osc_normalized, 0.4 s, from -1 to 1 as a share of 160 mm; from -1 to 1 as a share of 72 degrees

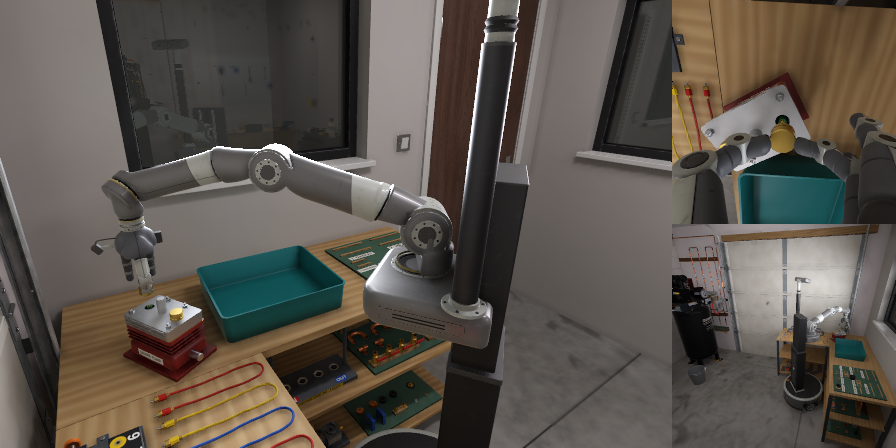R 779 227 210, 0 0 -100, 82 -57 0, 27, tips 0 -28 159, 30 95 177, 0 22 161, -30 95 176. Base. Camera -89 884 753, 37 -86 -35, -92 -40 0

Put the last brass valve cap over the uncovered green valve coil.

[-0.004, 0.004, -0.107, 0.000, 0.000, 0.000, 0.84, 0.000, 0.000, 0.000, 0.000, 0.000, 0.000, 0.000, 0.000, 0.000, 0.000, 0.000, 0.000, 0.000, 0.000, 0.000]
